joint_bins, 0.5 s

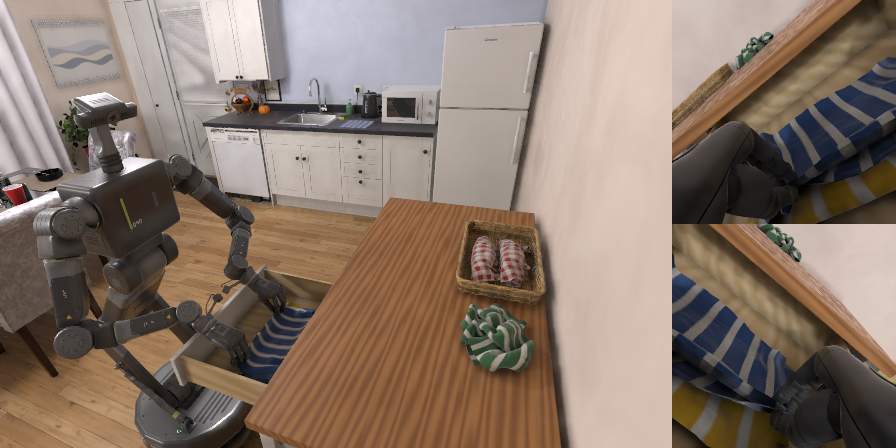R joints 10 24 -42 101 -19 -54 56, 466 -130 764, 30 0 -95, 95 0 30, 0, tips 14 36 124, 21 51 126, 4 52 125, -13 48 121, -28 49 109. L joints 28 28 -68 98 -18 -64 77, 468 83 765, 31 0 -95, -95 1 -31, 0, tips 13 -37 125, 21 -52 126, 3 -52 126, -13 -48 122, -28 -50 109. Torso joints 344. Base. Camera 1093 -769 1674, -35 81 -48, 93 37 -6

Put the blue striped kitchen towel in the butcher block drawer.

123 131 128 138 130 121 126 124 127 99 132 128 155 130 127 150 129 128 151 128 129 150 128 127 131 126 138 133 120 127 125 127 160 133 129 100 131 128 103 129 128 106 128 129 106 128 128 128 128 128
